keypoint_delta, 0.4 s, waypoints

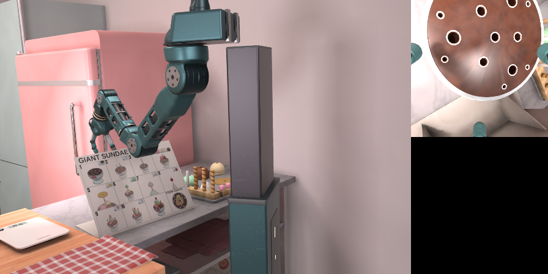R -397 317 1730, 22 88 42, 97 -15 -19, 140, tips 0 -78 153, 68 39 153, -68 39 153. Base. Camera 563, -1 16 99, 100 4 0

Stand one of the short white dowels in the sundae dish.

R488456453470472489418504579t500512499i484491500m516491500 B500500499
